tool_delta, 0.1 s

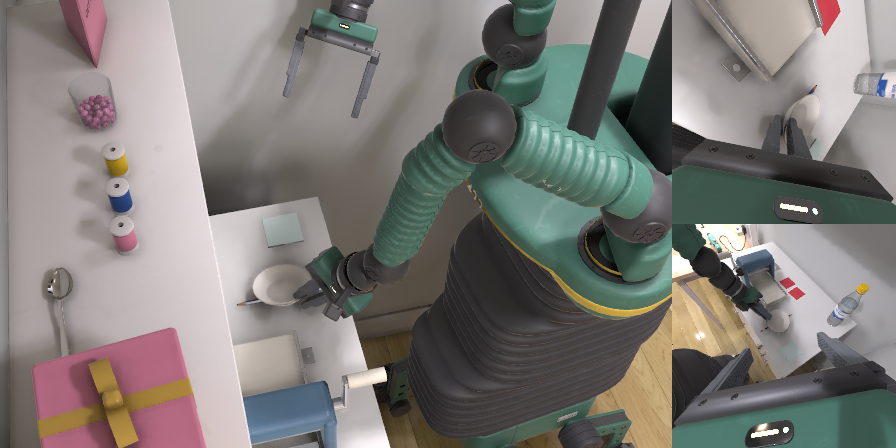R -24 1058 1090, -29 75 -59, -96 -22 19, 110. L -55 1313 856, -51 81 28, -59 -57 58, 12. Camera 1350, 0 79 61, 100 0 0

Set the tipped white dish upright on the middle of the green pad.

R500500500500500500500 L496509495499498501488
